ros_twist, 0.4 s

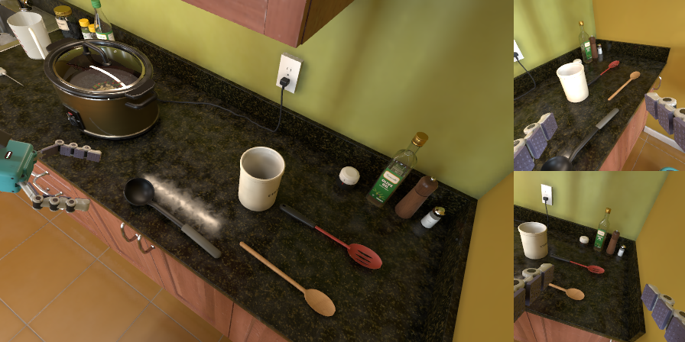R 401 -352 356, 92 10 -38, 12 -99 2, 116. L 434 218 291, 61 -70 -38, -73 -68 9, 116. Camera 275 -199 793, 57 27 -77, 54 -84 10

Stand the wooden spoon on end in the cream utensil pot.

right_twist: {linear: {x: -0.001, y: 0.000, z: -0.107}, angular: {x: 0.00, y: 0.00, z: 0.00}}
right_gripper: {position: 0.116}
left_twist: {linear: {x: 0.000, y: 0.000, z: -0.105}, angular: {x: 0.00, y: 0.00, z: 0.00}}
left_gripper: {position: 0.116}
